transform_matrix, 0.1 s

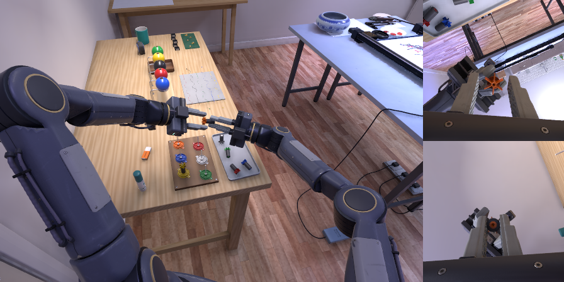R 572 289 197, -17 98 10, -36 3 -93, 15. L 551 316 207, 65 -60 -47, 76 46 47, 36. Camera 46 37 722, 62 30 -73, 44 -90 0
right matrix: 0.920 -0.356 -0.167 0.572 0.191 0.034 0.981 0.289 -0.343 -0.934 0.100 0.197; gripper: 0.015
left matrix: 0.064 0.758 0.649 0.551 0.659 0.456 -0.598 0.316 -0.749 0.466 -0.471 0.207; gripper: 0.036

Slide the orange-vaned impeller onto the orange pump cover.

right matrix: 0.920 -0.356 -0.167 0.572 0.191 0.035 0.981 0.289 -0.343 -0.934 0.100 0.197; gripper: 0.000
left matrix: 0.066 0.760 0.646 0.552 0.659 0.453 -0.601 0.316 -0.749 0.466 -0.471 0.207; gripper: 0.000
